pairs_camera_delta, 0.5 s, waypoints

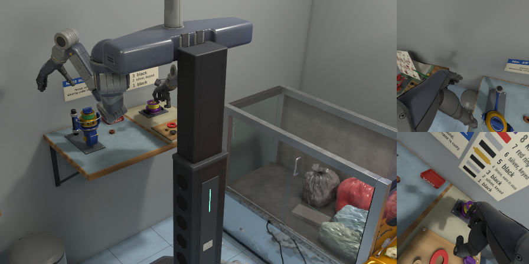R -176 -123 2146, -3 88 47, -66 -37 66, 29, tips 16 16 107, 16 77 108, 6 43 74, -10 41 65, -22 40 58. L -555 -188 1776, 14 74 66, 99 -5 -15, 96, tips 15 12 123, 21 -106 124, 4 -106 125, -13 -107 122, -28 -104 102. Base. Camera 987, 2 -88 -47

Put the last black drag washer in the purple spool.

R: position x=+57 y=+96 z=-94 rotation rx=+1.0 ry=-26.8 rz=-14.3 grip=+1 thumb thumb_x=+0 thumb_y=-1 thumb_z=+0 index index_x=+0 index_y=+0 index_z=+0 middle middle_x=+0 middle_y=+0 middle_z=+0 ring ring_x=+0 ring_y=-1 ring_z=+1 little little_x=+1 little_y=-1 little_z=+1 | L: position x=+0 y=+0 z=+0 rotation rx=+0.0 ry=+0.0 rz=+0.0 | base forward=+0 left=+0 turn_left=+0.0
